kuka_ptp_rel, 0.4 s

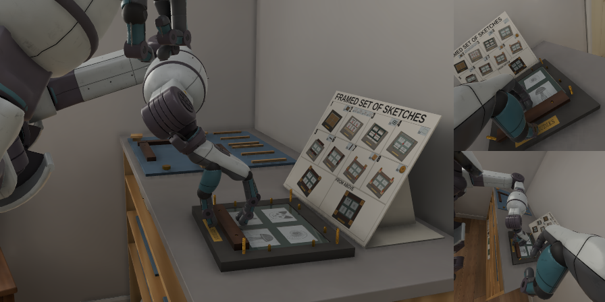R joints 141 97 -44 119 132 -104 -3, 343 -444 383, 0 0 -100, 71 71 0, 16, tips 24 32 133, 26 84 135, 8 55 93. L joints 142 6 -98 121 65 -88 109, 544 -222 46, 0 0 -100, -99 15 0, 43, tips 21 -25 153, 30 -89 155, 6 -88 154. Torso joints 276. Base. Camera 167 -1109 427, 38 90 -24, 92 -39 0

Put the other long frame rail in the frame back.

R: PTP_REL {A1 0.00, A2 -0.24, A3 0.08, A4 -0.08, A5 -0.08, A6 -0.08, A7 0.17}
R: GRIP(16.4)
L: PTP_REL {A1 2.85, A2 7.99, A3 2.85, A4 1.80, A5 3.74, A6 0.82, A7 -6.64}
L: GRIP(43.7)
L: SET_middle({middle_x 0.0, middle_y -1.9, middle_z 0.0})
